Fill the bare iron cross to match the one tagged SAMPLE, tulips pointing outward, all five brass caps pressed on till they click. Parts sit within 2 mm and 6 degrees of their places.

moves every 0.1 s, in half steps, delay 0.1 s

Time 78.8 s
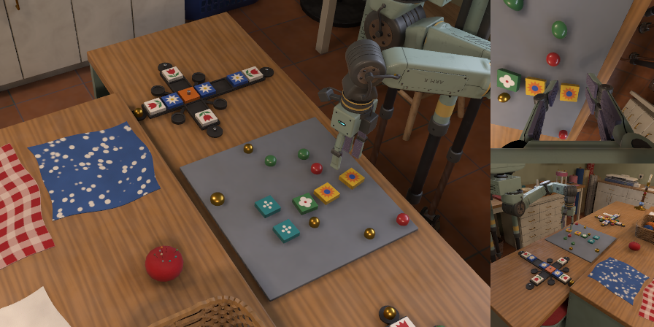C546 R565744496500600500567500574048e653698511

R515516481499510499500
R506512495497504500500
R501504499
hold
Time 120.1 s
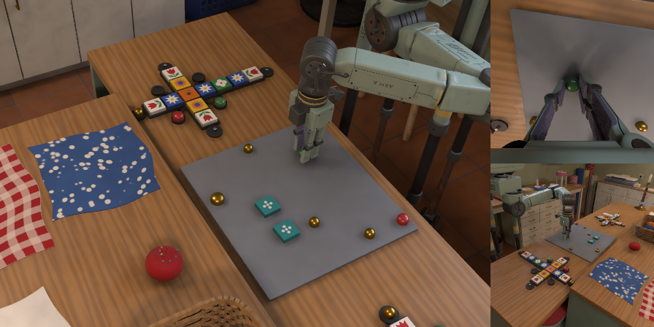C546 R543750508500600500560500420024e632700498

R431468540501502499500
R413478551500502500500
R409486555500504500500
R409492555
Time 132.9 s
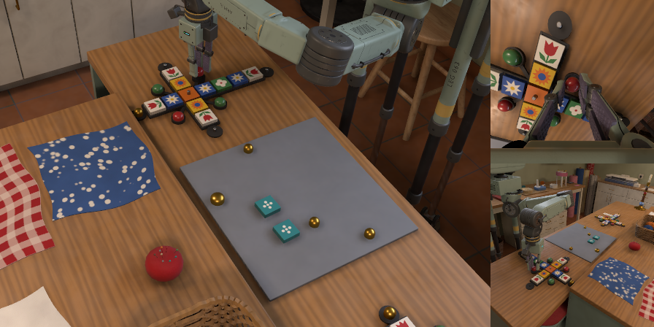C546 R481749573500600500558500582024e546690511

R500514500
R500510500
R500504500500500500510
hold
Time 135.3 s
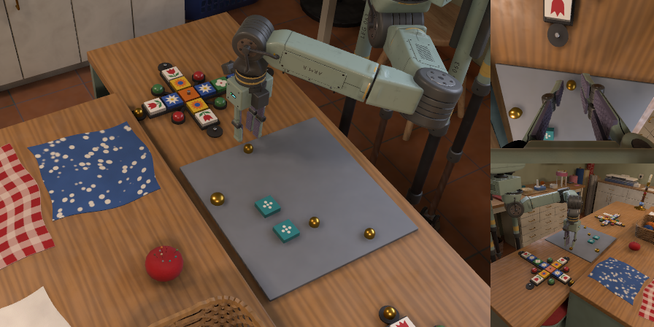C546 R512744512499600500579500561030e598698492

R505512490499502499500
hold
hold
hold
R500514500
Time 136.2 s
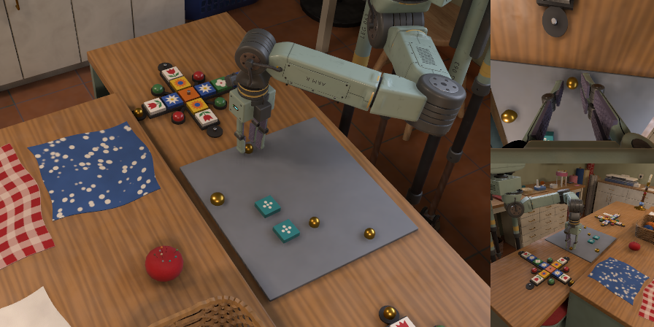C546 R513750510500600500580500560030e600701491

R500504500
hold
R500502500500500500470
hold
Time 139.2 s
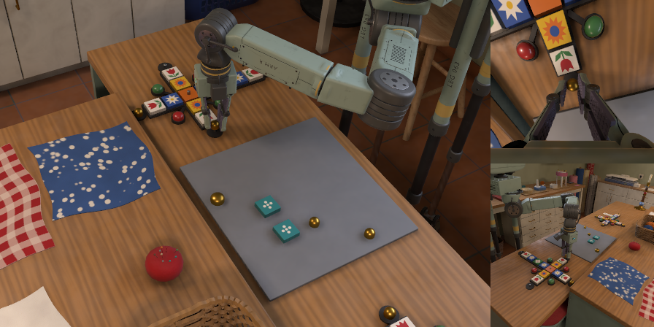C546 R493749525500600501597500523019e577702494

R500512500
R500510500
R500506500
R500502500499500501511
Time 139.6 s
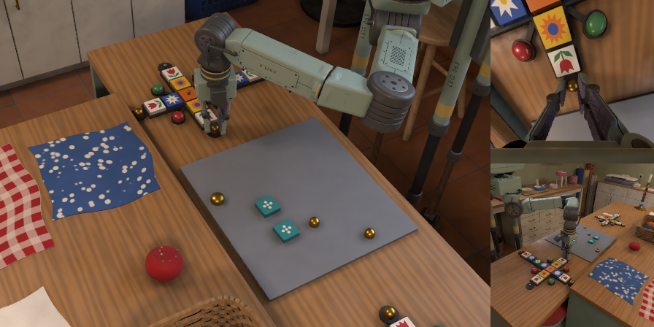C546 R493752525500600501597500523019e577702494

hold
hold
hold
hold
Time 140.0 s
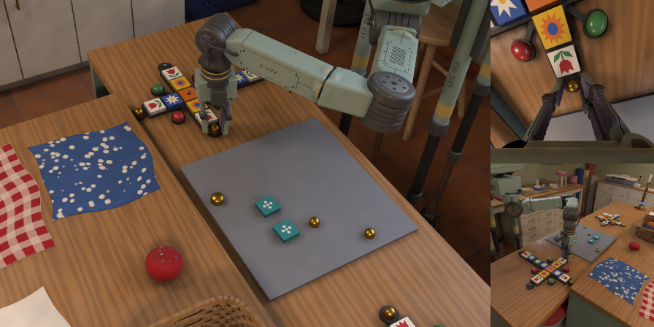C546 R493752525500600500597500523031e577703493

hold
R500486500
R503476500
R503480500
hold
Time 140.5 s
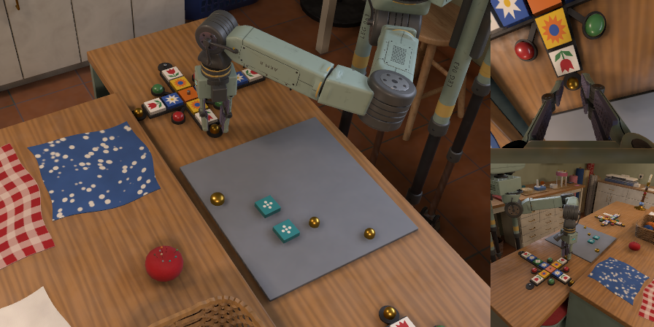C546 R493749525500600500597500523030e577701494

hold
R499502501500500500470
hold
R500500500
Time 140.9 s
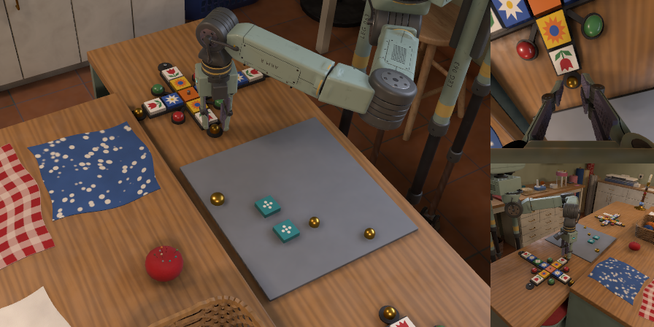C546 R493749525500600500597500523030e577701494

hold
hold
hold
hold
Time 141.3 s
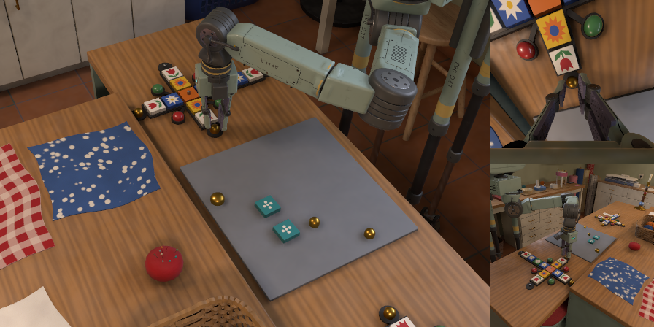C546 R493748525500600500597500523017e577701494

hold
hold
hold
hold
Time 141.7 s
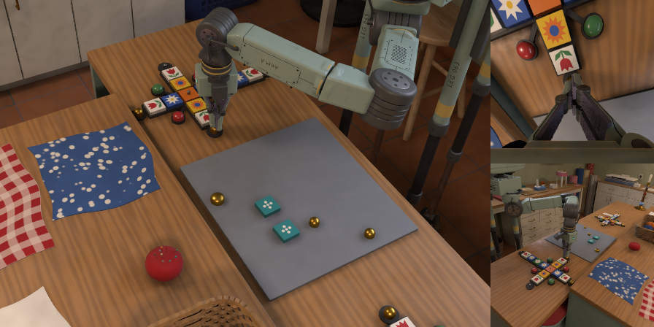C546 R493748525500600500597500523000e577701494

R500506500
R500512500
R500518500
R500524500
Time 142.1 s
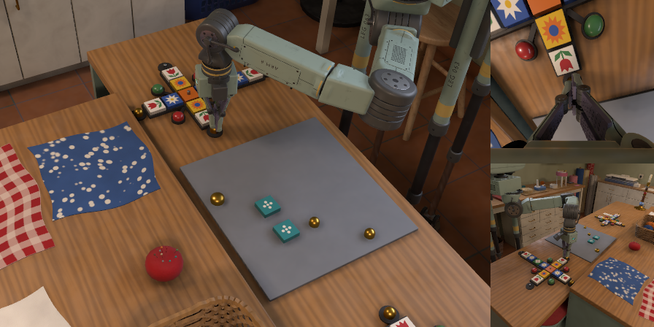C546 R493749525499600500597501523000e577701494

R500530500
R500536500
hold
hold
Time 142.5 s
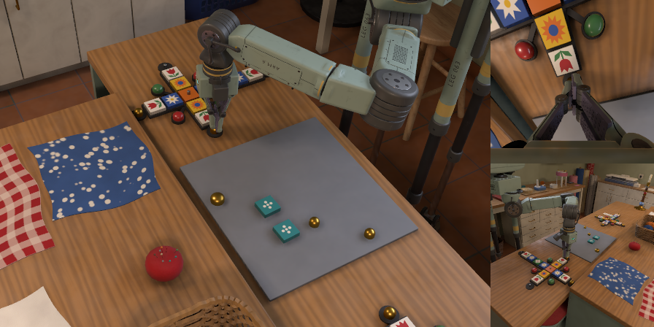C546 R493750525498600499597502523000e577702493

R500516500
R503496494502500496524
R521476472500492497500
R542462448500484500500
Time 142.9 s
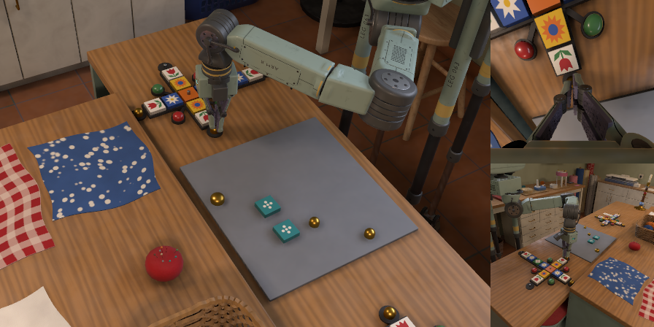C546 R494749525500600500597500523007e577701494

R556468431500478500500e572474493
R562484423500474500500e585466498
R564492419500474500500e584478499
R565496418500474500500
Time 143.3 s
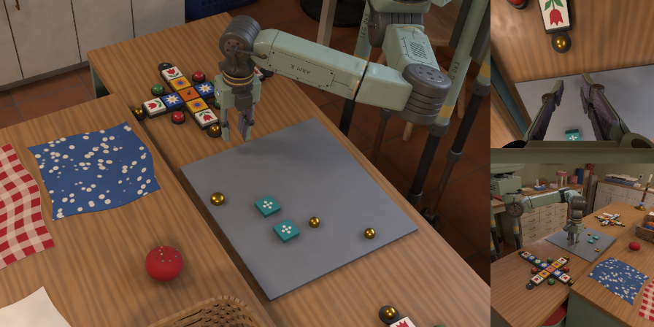C546 R506743509499600500592501540030e592696492

R565498418501474499500
R567500419501474499500
R567500419499474499500
R565500418499474499500
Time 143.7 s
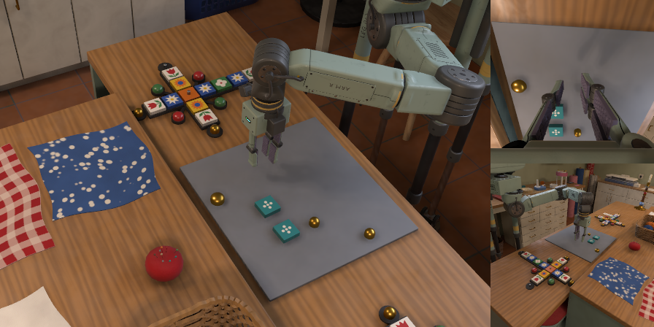C546 R521743491500600501582500557030e609696493

R564500419499474499500
R564502419499474499500
R564504419500476500500
R558506427500478500500
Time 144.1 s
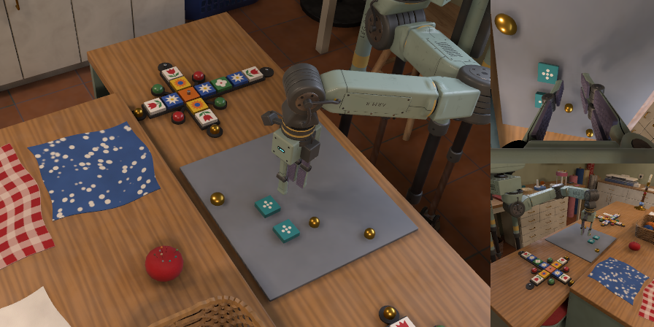C546 R535743473500600500569500572030e620697495

R550508437499480499500
R543510449499482499500
R528514466497488500500
R515516481499494501500
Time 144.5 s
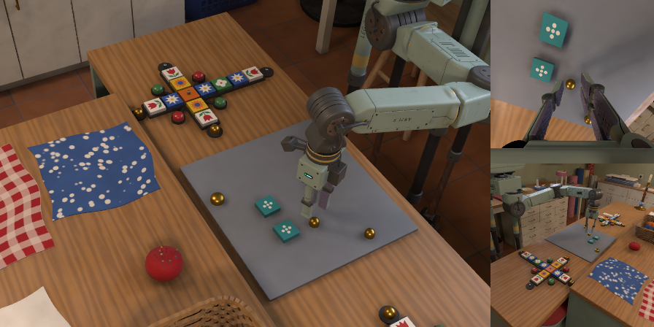C546 R546745461500600500559500581030e626698497

R505512493
hold
hold
hold
R500510500
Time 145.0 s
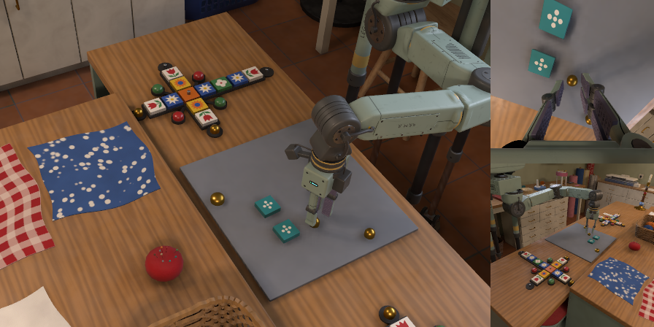C546 R547747459500600500558500582030e628699497

R500522500
R500524500
R500518500
hold
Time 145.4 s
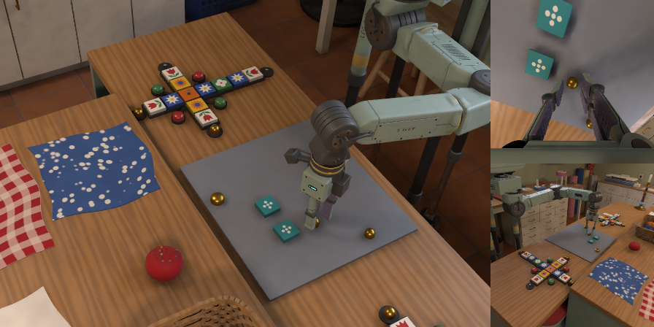C546 R547750459500600500558500582030e628701497

R500504500
R500502500500500500470
hold
hold
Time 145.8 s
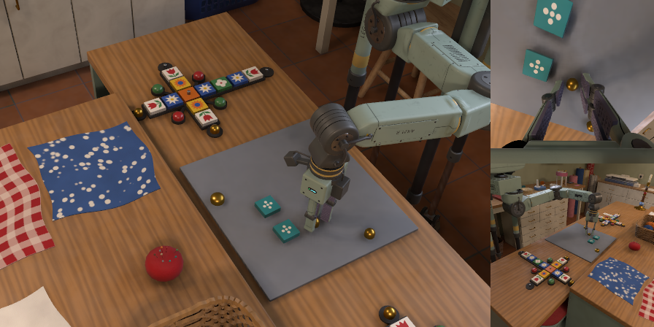C546 R547751459500600500558500582030e628701497

hold
hold
hold
hold
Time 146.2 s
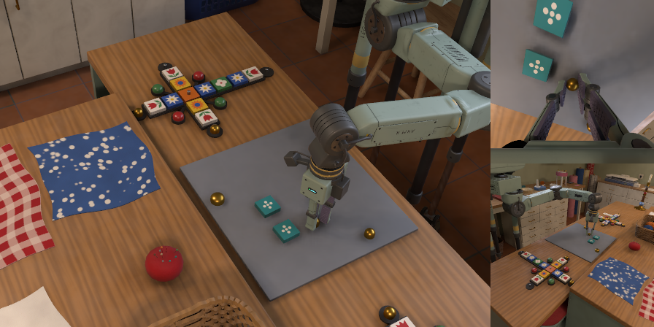C546 R547751459500600500558500582020e628701497

hold
hold
hold
R498480504
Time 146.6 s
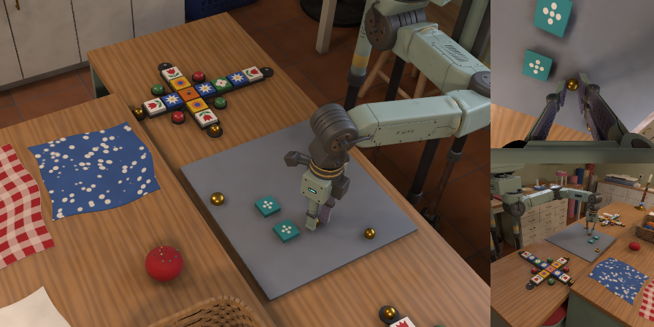C546 R547751459500600500558500582019e628701497

R497460514500498500500
R491458546500490500500
R486466579500484500500
R484476600501480499500
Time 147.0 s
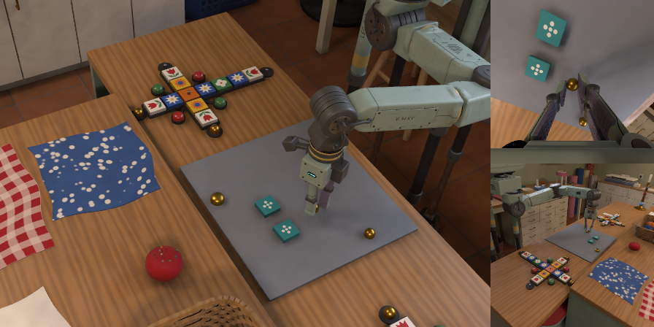C546 R545744466499600500553501585019e629698497

R482486604501480499500
R480494608501480499500
R480498611503478500500
R480498611501478501500
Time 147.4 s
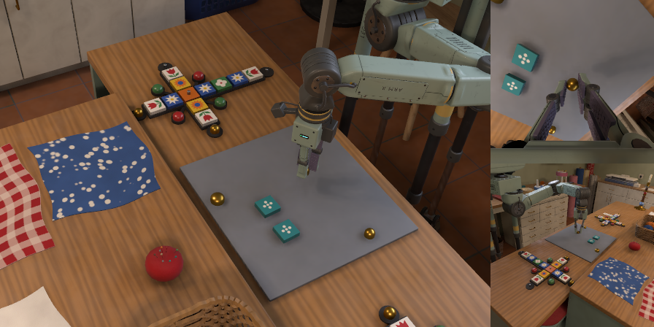C546 R541742489500600499540501592019e630693499

R479498607501478501500
R480500605503478500500
R479500607503480500500
R480500608503480500500
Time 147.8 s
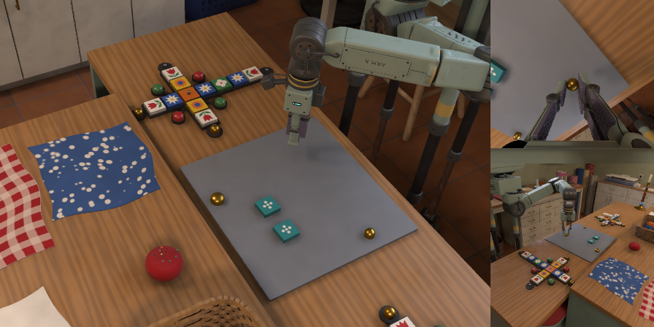C546 R537741512500600499525501597019e627687500

R480500611501478499500e449488490
R480500608500478500500e438500484
R478502608501480501500e426508482
R479500607503480500500e418502486
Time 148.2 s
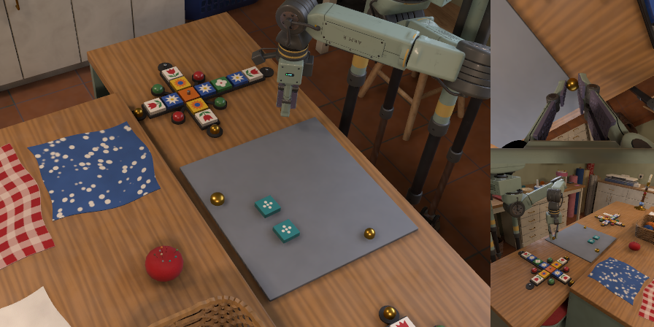C546 R533741535500600499509501600019e616684498

R479500607503478500500e407502491
R480502608501478501500e397498498
R482504607501480501500e389502504
R482506604503480500500e385506511
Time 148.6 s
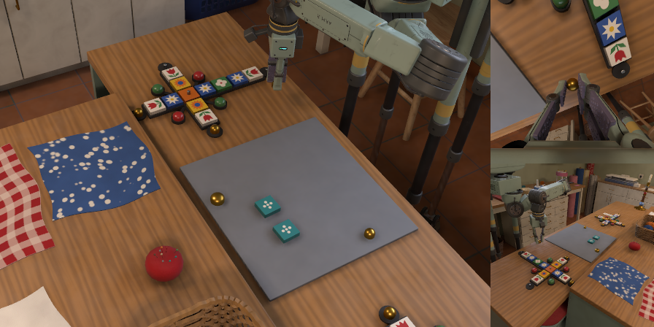C546 R528742559500600499494501600019e596683496

R481510597503480500500e383518515
R483514584500482500500e397508522
R489518565500488500500
R491522541501492501500
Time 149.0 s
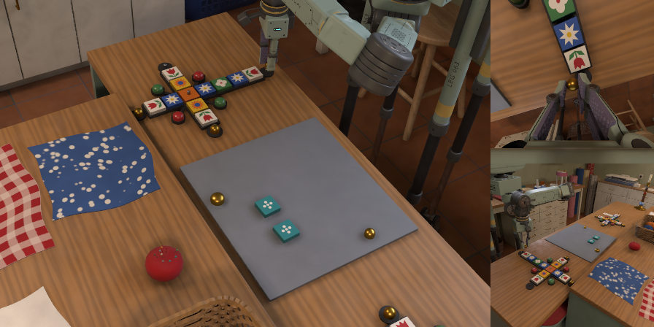C546 R525744578500600499480501598019e572685500

R495522521
R498514507
hold
hold
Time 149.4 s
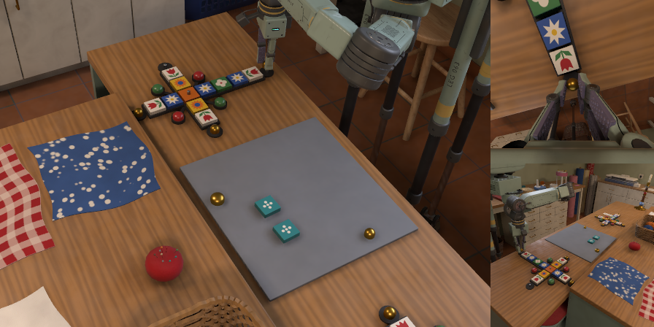C546 R524748582500600500478500598019e566684502

hold
R501504499
R503510500
R503512500
R501512501
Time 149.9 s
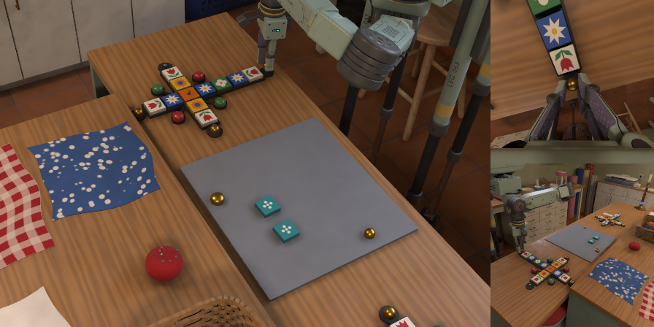C546 R524749582500600500478500598019e566684502

R500510500
R500510500
hold
R500502500500500500510
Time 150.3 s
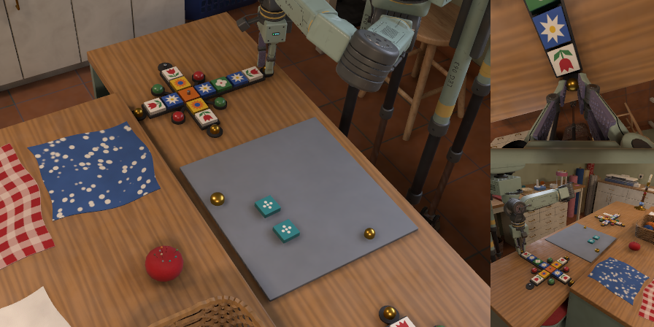C546 R524751582500600500478500598019e566685502

R500502500
hold
hold
hold
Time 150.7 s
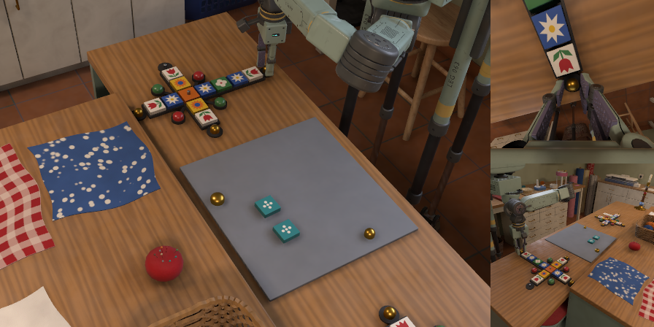C546 R524752582500600500478500598030e565685502

hold
R499486501
R499474501
R499480501
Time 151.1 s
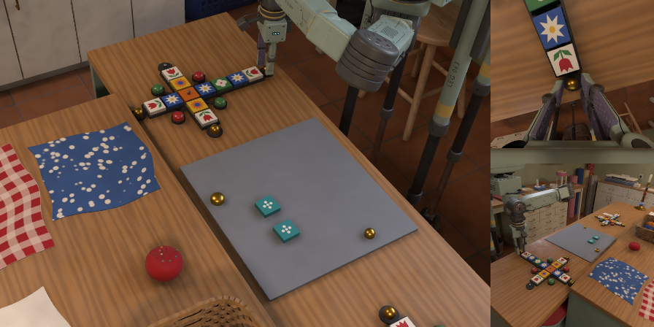C546 R524750583500600500478500598030e565684502

hold
hold
R500502500500500500470
hold
R500500500
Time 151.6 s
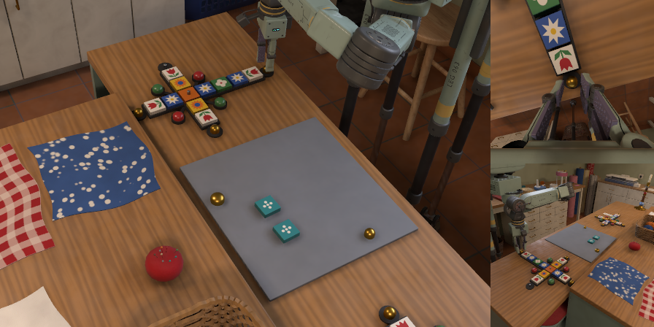C546 R524748583500600500478500598029e566683502

hold
hold
hold
hold
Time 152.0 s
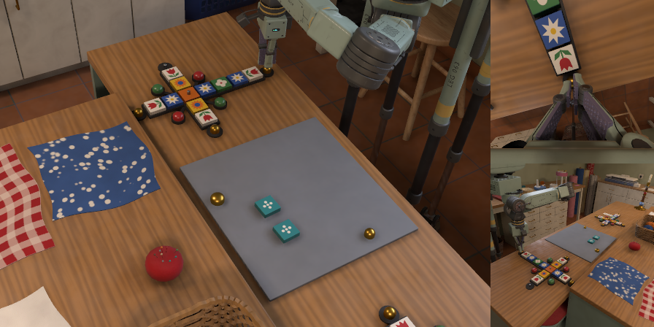C546 R524748583500600500478500598000e566683502

R500506500
R500512500
R500516500
R500522500
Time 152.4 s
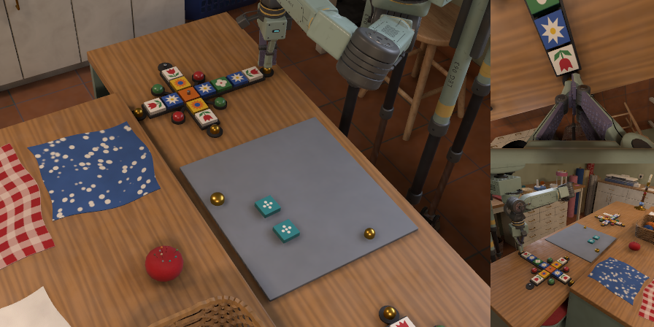C546 R524749583500600500478500598000e566684502

R500530500
R501534501
R501536501
hold
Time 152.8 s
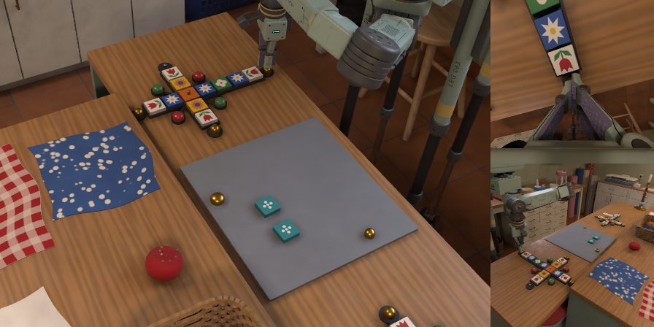C546 R524750583499600499478500598000e565683502

hold
R500514500
R503492494503498497524
R514474465501494499500
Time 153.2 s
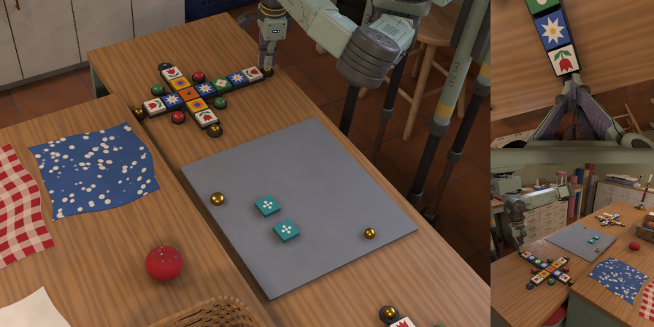C546 R524750583499600499478501598000e565683503

R527462432500488500500e586510466
R536472409500486500500e613522460
R539486401500484500500e622532466
R541492397500482500500
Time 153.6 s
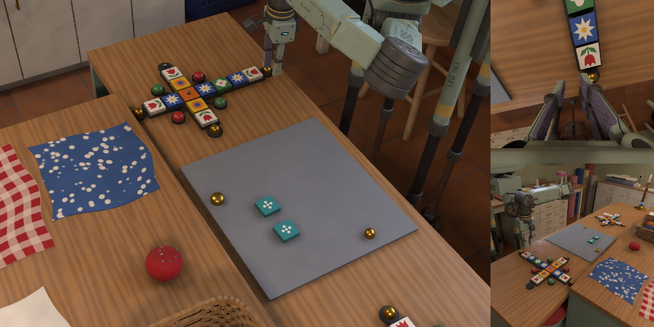C546 R529744570499600500471500596029e582686497

R541496397499484499500
R539498395499484499500
R541500394499482499500
R539500398499482499500e605514520
